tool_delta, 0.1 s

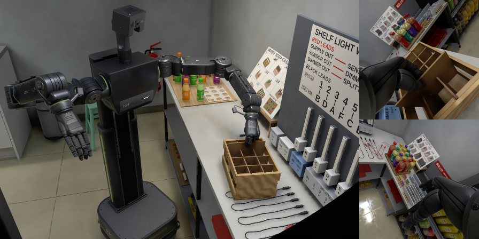R -304 554 748, 0 100 0, 65 0 -76, 81, tips 13 -10 103, 18 89 104, 3 90 105, -11 90 102, -24 88 86. L 307 844 1149, 1 100 -2, 8 2 100, 0, tips 13 -31 105, 21 -45 105, 7 -42 106, -9 -36 47, -18 -35 43. Base. Camera 1806, 0 52 85, 100 1 0

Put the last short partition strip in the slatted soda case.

R500500500t500500500 L500501533500500500501t499490497i498504499m498506497r500500500l500500500 B500500500
